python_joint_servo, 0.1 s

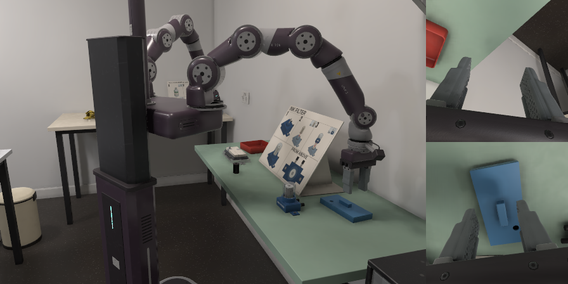R joints 58 55 24 68 0 33 -124, 308 -589 890, 0 0 -100, -91 41 0, 49. L joints 10 43 9 97 3 8 -13, 561 275 995, 37 6 -93, -1 100 6, 63. Torso joints 812. Base. Camera -666 -948 1284, 68 69 -25, 71 -71 -1
right.servo_j([1.018, 0.958, 0.417, 1.193, 0.001, 0.567, -2.167])
right.gripper.move(0.049)
left.servo_j([0.176, 0.759, 0.165, 1.687, 0.046, 0.148, -0.221])
left.gripper.move(0.063)
torso.move(0.812)
base.move(0.000, 0.000, 0.000)

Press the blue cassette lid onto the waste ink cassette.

right.servo_j([0.996, 0.947, 0.438, 1.217, 0.000, 0.534, -2.143])
right.gripper.move(0.032)
left.servo_j([0.176, 0.759, 0.165, 1.686, 0.046, 0.149, -0.221])
